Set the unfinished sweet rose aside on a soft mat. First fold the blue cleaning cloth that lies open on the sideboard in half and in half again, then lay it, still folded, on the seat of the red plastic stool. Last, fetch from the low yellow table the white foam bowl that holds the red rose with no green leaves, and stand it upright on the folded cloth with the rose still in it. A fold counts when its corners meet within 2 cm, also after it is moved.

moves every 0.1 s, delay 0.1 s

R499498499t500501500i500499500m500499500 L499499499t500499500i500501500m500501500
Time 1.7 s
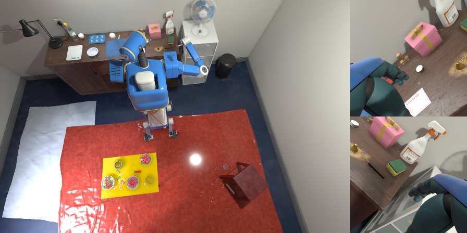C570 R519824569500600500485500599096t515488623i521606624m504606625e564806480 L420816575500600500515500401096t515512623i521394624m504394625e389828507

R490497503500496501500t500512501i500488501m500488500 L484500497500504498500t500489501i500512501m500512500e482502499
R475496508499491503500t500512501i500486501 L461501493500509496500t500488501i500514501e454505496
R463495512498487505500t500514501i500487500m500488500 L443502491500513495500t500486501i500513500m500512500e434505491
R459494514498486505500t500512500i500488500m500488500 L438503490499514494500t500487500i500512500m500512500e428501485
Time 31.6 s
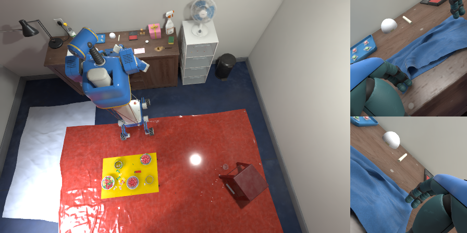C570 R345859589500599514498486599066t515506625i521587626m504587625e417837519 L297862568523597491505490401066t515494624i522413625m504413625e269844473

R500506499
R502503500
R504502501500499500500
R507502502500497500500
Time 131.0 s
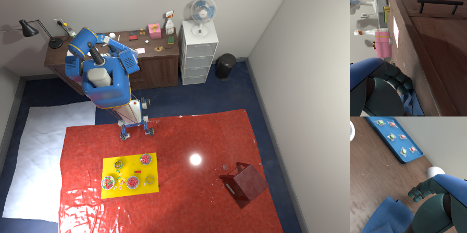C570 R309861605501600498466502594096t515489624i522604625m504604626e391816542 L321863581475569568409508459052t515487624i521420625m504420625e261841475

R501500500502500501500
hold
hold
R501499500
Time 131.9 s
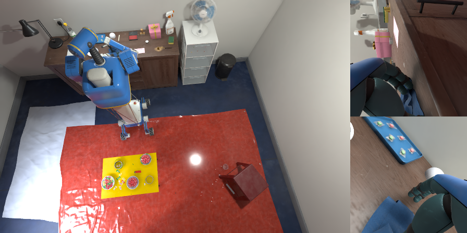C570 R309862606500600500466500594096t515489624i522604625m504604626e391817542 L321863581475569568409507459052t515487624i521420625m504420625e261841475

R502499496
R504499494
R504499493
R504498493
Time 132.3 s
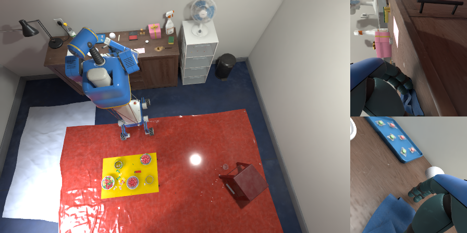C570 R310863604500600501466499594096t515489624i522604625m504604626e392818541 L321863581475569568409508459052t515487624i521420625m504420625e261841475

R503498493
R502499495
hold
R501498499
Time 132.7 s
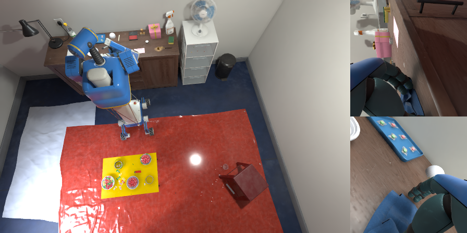C570 R311863602500600501466499594096t515490624i522604625m504604626e394819540 L321863580475569568409508459052t515487624i521420625m504420625e261841475

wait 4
R501498499
hold
hold
hold
R501499499
R502499497e503499501
R502499496501500501500e504500501
R503498495
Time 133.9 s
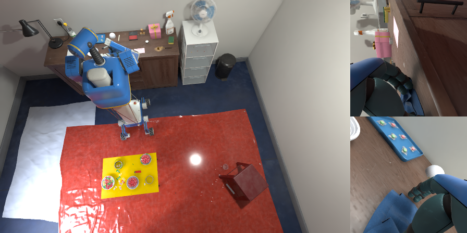C570 R311863602500600501466499594096t515490624i522604625m504604626e395819540 L321863581475569568409508459052t515487624i521420625m504420625e261841475

R504499494500500500500
R503499493
R503499494
R502499496
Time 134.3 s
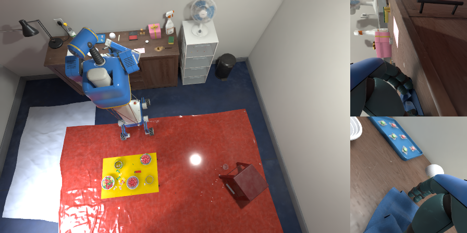C570 R312863600499600502466498594096t515490624i522604625m504604626e397820540 L321863580475569568409507459052t515487624i521420625m504420625e261841475

hold
hold
hold
R501498499501500500500
R501498498
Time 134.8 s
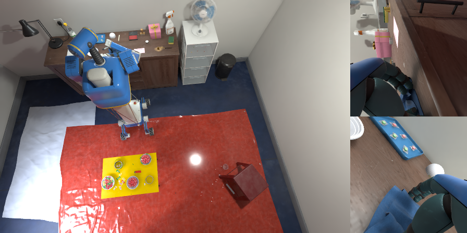C570 R312863599499600501466498594096t515490624i522604625m504604626e397821540 L321863581475569568409507459052t515487624i521420625m504420625e261841475

R502499497
R502499496
R503499495
R503498495
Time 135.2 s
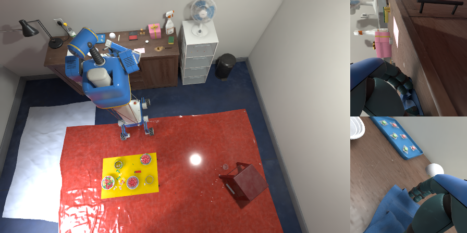C570 R313863598499600502466498594096t515490624i522604625m504604626e398821539 L321863581475569568409507459052t515487624i521420625m504420625e261841475

R503498495
R502499495
hold
hold
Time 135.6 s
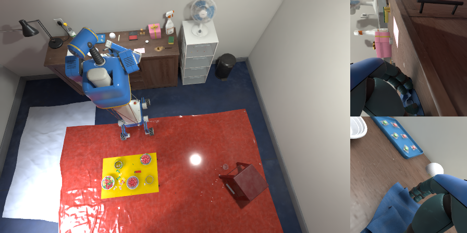C570 R313863596499600502466498594096t515490624i522604625m504604626e399822539 L321863581475569568409507459052t515487624i521420625m504420625e261841475

R501498499
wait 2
R501495499t500505501i500495501m500496500
R501490498499500500500i500493501m500490500
R500486499t500506501i500494501m500496500
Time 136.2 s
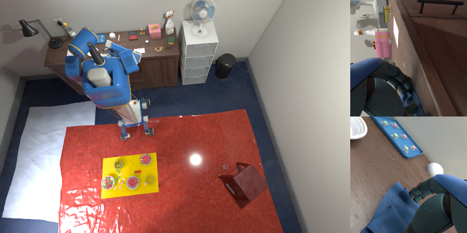C570 R314862596499600502466498594095t515492624i522601625m504602626e399822539 L321863581475569568409507459052t515487624i521420625m504420625e261841475

R498484502498500499500i500496500m500496500
R496485508498500499500t500502500i500497500m500497500
R493487513498500500500
R492492518
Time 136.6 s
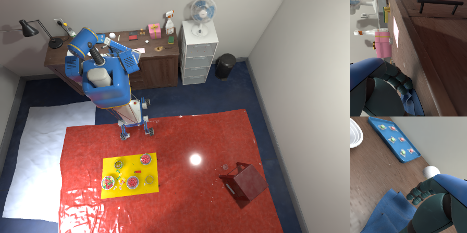C570 R312856599500600499466501594083t515497625i521595626m504595626e396818542 L321863580475569568409507459052t515487624i521420625m504420625e261841475

R490495519t500501499
R490499520501500500500t500501500i500499500m500499500
R491503518502500500500t500513502i499491501m500495500
R494507512502500501500t500505501i500498500m500498500
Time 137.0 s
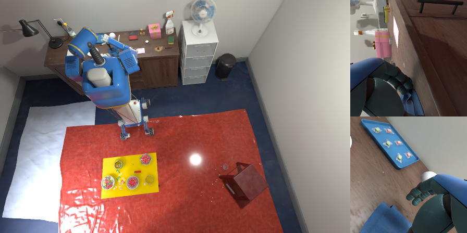C570 R307856607501600499466501594077t515500625i521592626m504593626e389814544 L321863581475569568409507459052t515487624i521420625m504420625e261841475

R497508506503500501500t500514500i500493500m500496499
R499506502t500497499i500502499m500501499
Rt500493498i500505499m500503500
hold
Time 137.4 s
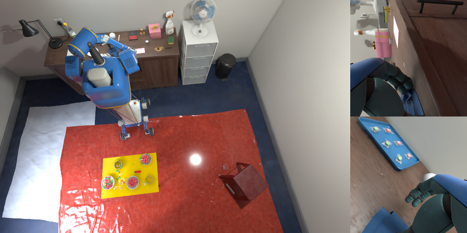C570 R306859609500600502466498594069t516507625i521589626m504591625e388814543 L321863580475569568409508459052t515487624i521420625m504420625e261841475

hold
hold
R502500497501500501500t500499500
R502502495
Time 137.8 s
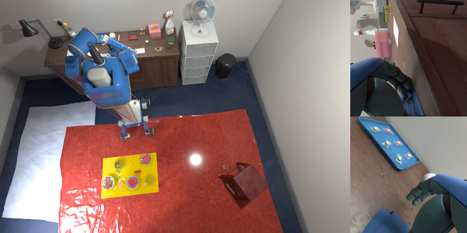C570 R306859609500600502466498594079t515500624i521594625m504594625e388814543 L321863581475569568409508459052t515487624i521420625m504420625e261841475

R503502493
R503500491501500500500
R504500490
R504500489
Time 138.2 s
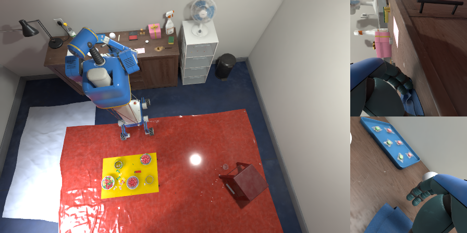C570 R307860607499600503466497594080t515499624i521594625m504594625e390816542 L321863581475569568409508459052t515487624i521420625m504420625e261841475

R504500489501500500500
R504500490502500501500e509504498
R504500490502500501500
R504501490502500501500
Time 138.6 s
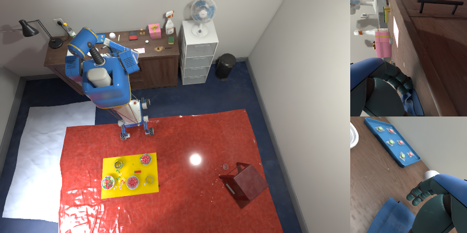C570 R309860603498600505466494594080t515499624i521594625m504594625e393819541 L321863581475569568409508459052t515487624i521420625m504420625e261840475

R504501490502500501500
R504500491502500501500
R503499494
hold
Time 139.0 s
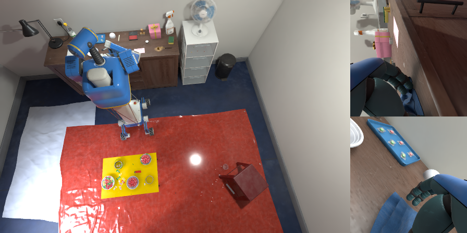C570 R310861599497600508466491594080t515499624i521594625m504594625e397821539 L321863580475569568409507459052t515487624i521420625m504420625e261840475

hold
hold
L501498498
R500494500 L503497494
R500489502 L504496490
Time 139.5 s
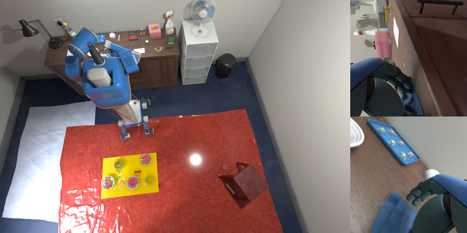C570 R310861599497600508466492594080t515499624i521594625m504594625e397822539 L321863580475569568409507459052t515487624i521420625m504420625e261840475

R500484504 L505496488
R500483507499500499500 L505495488
R502486512493500497500 L504495489
R503490515488500496500 L503496491
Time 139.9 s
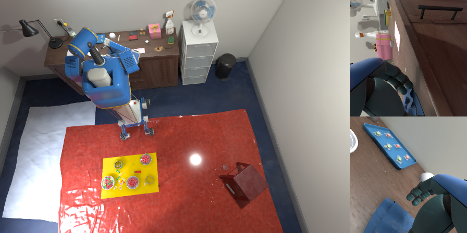C570 R310856601498600506466493594080t515499624i521594625m504594625e396819541 L323862576475569568409507459052t515487624i521420625m504420625e261841472

R502494511490500497500 L502498495
hold
R501498499
hold
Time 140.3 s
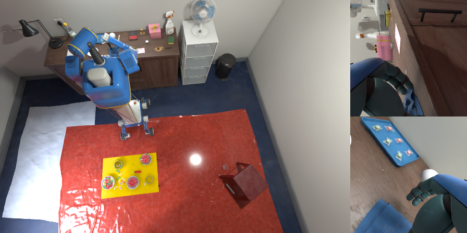C570 R310854605502600495466505594080t515499624i521594625m504594625e392814544 L324861574475569568409508459052t515487624i521420625m504420625e261842471

L501498499
hold
R501499500t500507500i500494500m500494500 L499497498
R505503502501502500500m500489500 L493487491
R509507505502503501500t500506500i500494500m500495500 L485477485
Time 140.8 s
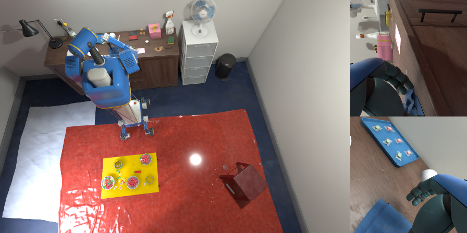C570 R310854605502600495466505594077t515500624i521593625m504593625e392814544 L324861574475569568409508459052t515487624i521420625m504420625e261842471

R509509505502502501500t500506500i500494500m500495500 L480472483498499499500
R508507504502502501500t500506500i500496500m500499499 L478473484496497498500
R505505502t500518499i500489500m500494499 L476476488492493495500
R503503501t500506500i500495500m500498500 L474479492489491493500
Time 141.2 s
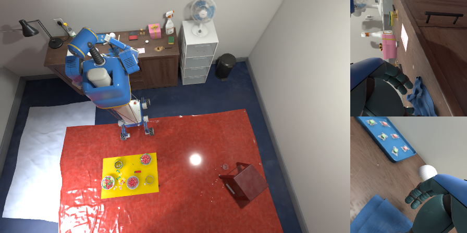C570 R313857607501600498469502595061t516509624i521585625m504585625e394815543 L316851568475571566410508457052t515487624i521420625m504420625e254838468

R501502499501500500500t500497500i500501500 L474480495487490492500
R501501499 L474481495487490491500
R501501499501500500500m500501500 L473480494486489491500
R501501499 L473480494487490492500e492493508
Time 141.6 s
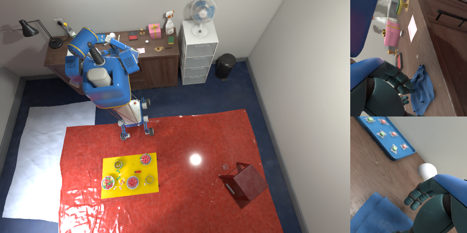C570 R314859608500600499469501595055t515512624i521582625m504582625e394816543 L305844564477584549418509444052t515487624i521420625m504420625e249835469

R501501498501500500500 L473481495487490492500
R501501498 L473482495487490492500
R501500499501500501500 L472481495486489492500
R501500499 L473481495486489492500
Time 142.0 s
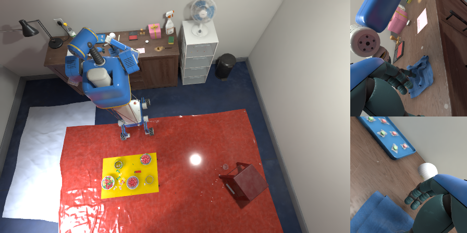C570 R314860607500600500469500595058t515510624i521583625m504583625e395817542 L292836561483595526429507430052t515487624i521420625m504420625e244830473

R501500499 L474481495487490492500
R501501499 L475481495488490491500
R501501499501500500500 L478482496490489490500
R501501499 L482483498492488489500
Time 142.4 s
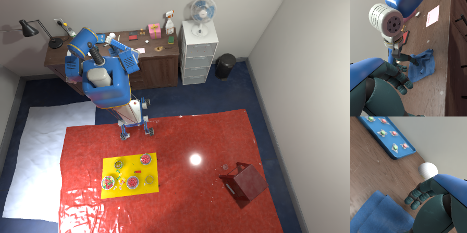C570 R314861607500600500469500595058t515510624i521583625m504583625e395818542 L282830558492599508440502420052t515487624i521420625m504420625e241827475

R502500499 L484483499493487489500
R502501499 L485483499493487489500
L486483500493487488500e502500506
R501501499 L487484500494488489500
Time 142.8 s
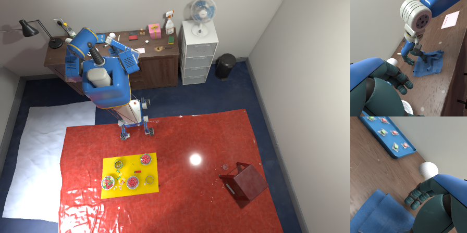C570 R314862607500600501469499595058t515510624i521583625m504583625e395818542 L275823557508600497455501411052t515487624i521420625m504420625e240826477

L492489499497492493500
L498495499499497498500
hold
R501498499
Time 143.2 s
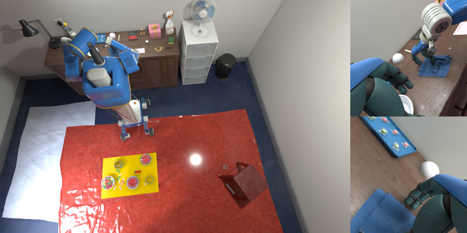C570 R314862607500600501469499595058t515510624i521583625m504583625e395818542 L272819557520598493466501406052t515487624i521420625m504420625e240826478

L501499499
hold
R500499501
R500499503
R499499505
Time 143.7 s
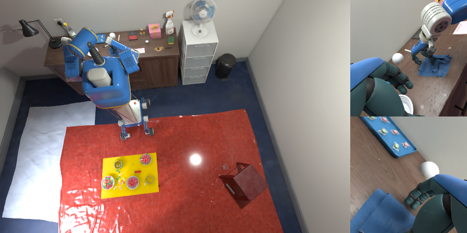C570 R314862607500600501469499595058t515510624i521583625m504583625e395818542 L272819557520598493466500406052t515487624i521420625m504420625e240826478

R499498505
R499498505
R500498505
R500498504
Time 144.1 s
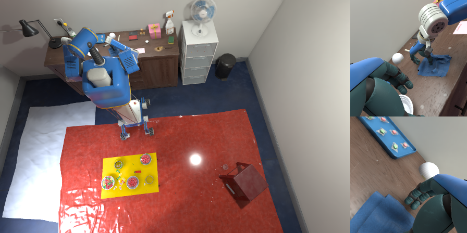C570 R313863610500600501469499595058t515510624i521583625m504583625e393817542 L272819557520598493466500406052t515487624i521420625m504420625e240826478

R500498503
hold
hold
hold
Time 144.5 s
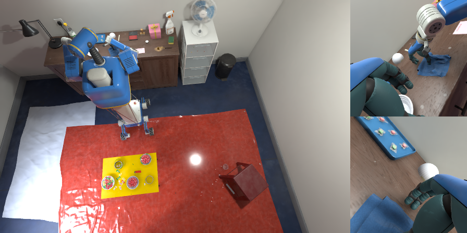C570 R313862611500600501469499595058t515510624i521583625m504583625e392816543 L272819557520598493466500406052t515487624i521420625m504420625e240826478

R501500499499500500500
R501501499498500500500
hold
hold
R501499499
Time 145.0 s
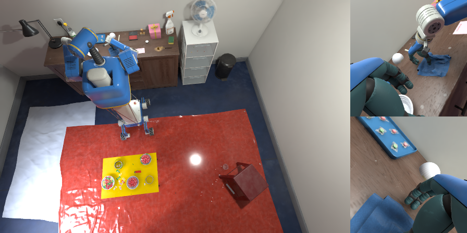C570 R313863611500600499469501595058t515510624i521583625m504583625e392816543 L272819557520598493466500406052t515487624i521420625m504420625e240826478

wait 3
R502499497t500506500i500495500m500495500
R503499494
R503499494t500506500i500495500m500495500
R502499495t500504500i500495500m500495500
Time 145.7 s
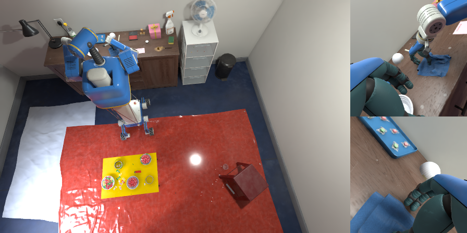C570 R313863610500600499469501595049t515515624i521579625m504579625e392816542 L272819557520598493466500406052t515487624i521420625m504420625e240826478

R502499496t500504500i500495500m500495500
R502499496i500495500m500495500
R502499496t500503500i500495500m500495500
R502499496t500503500i500495500m500495500
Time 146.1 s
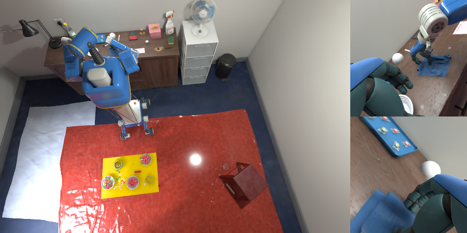C570 R313863608500600499469501595038t515520624i521573625m504573625e393817542 L272819557520598493466500406052t515487624i521420625m504420625e240826478

R502499496499500500500t500503500i500495500m500495500
R502499496i500495500m500495500
R502499496t500503500i500495500m500495500e502498502
R502499496i500495500m500495500
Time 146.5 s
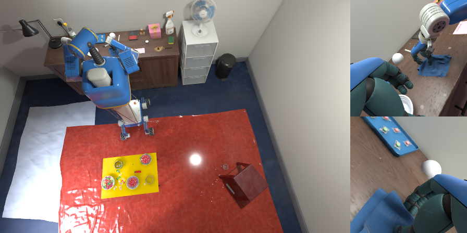C570 R314863607500600498469502595028t515524624i521567625m504567625e394818542 L272819557520598493466500406052t515487624i521420625m504420625e240826478

R503498496501500500500t500502501i500495500m500495500
R503497495503500500500t500503501i500495500m500495500
R502498495t500503500i500495500m500495500
R502499496t500505500i500495500m500495500
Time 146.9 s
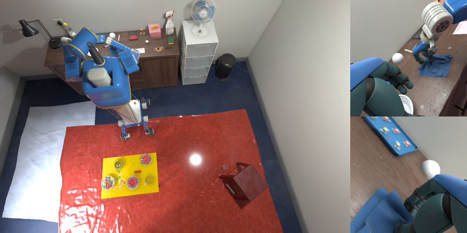C570 R314863606500600501469500595018t516528624i521561625m504561625e396818542 L272819557520598493466500406052t515487624i521420625m504420625e240826478

R502499497t500505500i500495500m500495500
Ri500494500m500495500
R501498498t499505500i500494500m500495500
Rt499505500i500493499m500495500
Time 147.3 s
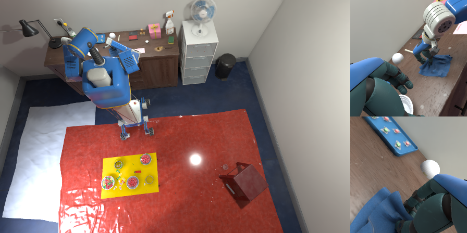C570 R315863605500600501469499595008t516532625i521555626m504555626e397819541 L272819557520598493466500406052t515487624i521420625m504420625e240826478

R501499499t500506500i500493499m500494500
Rt500507499i500494498m500494499
Rt501510497i499494498m500496498
Rt502525491i498485494m501491495
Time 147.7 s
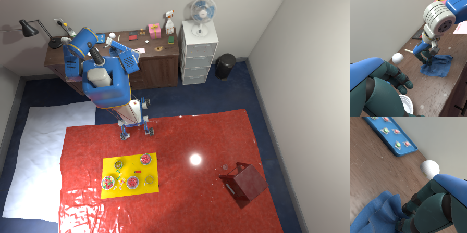C570 R315863605500600501469499595003t515533626i521549625m504551627e397819541 L272819557520598493466500406052t515487624i521420625m504420625e240826478

Rt505538482i497478488m501487492
Rt506542479i498474486m501485492
hold
hold
hold
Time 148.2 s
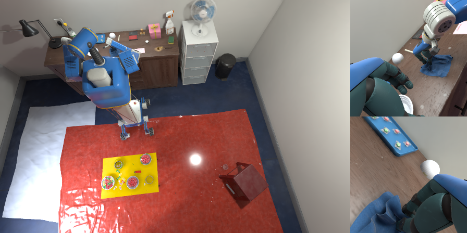C570 R315863605500600501469499595000t514534625i521549625m503550626e397819541 L272819557520598493466500406052t515487624i521420625m504420625e240826478

R502493498
R502487496i497474486
R503482493
R504479491
R505477489
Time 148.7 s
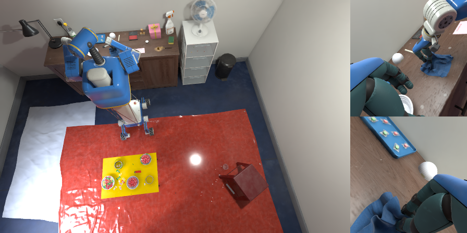C570 R315859603500600501469499595000t514534625i521548625m503550626e398819542 L272819557520598493466500406052t515487624i521420625m504420625e240826478

R504476488t506542479
R504475486
R505476486
R504484491
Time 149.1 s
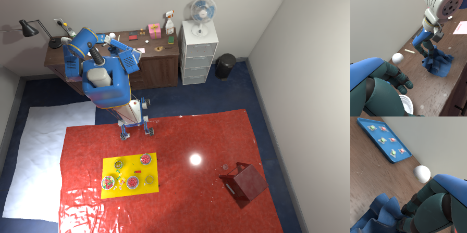C570 R317849598500600501469499595000t514534625i521548625m503550626e401818542 L272819557520598493466500406052t515487624i521420625m504420625e240826478

R502493496
hold
hold
hold
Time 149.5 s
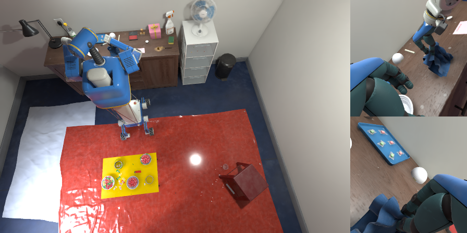C570 R317846596500600501469499595000t514534625i521548625m503550626e401818543 L272819557520598493466500406052t515487624i521420625m504420625e240826478

R505484488
R509469477
R515465472e513496503
R520469474
